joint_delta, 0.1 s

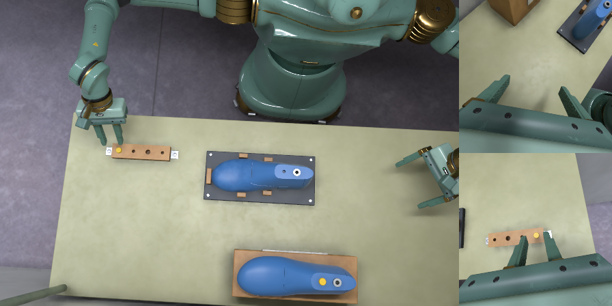R joints 146 97 -105 106 -116 92 -27, 531 -522 82, 52 8 -85, 16 -99 0, 32. L joints 107 64 -61 112 -109 101 -41, 563 241 118, 26 -43 -87, -86 -51 -1, 100. Torso joints 106. Base. Camera 747 -176 1114, -20 -3 -98, -12 99 -1

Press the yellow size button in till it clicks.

R478490473499514436532500
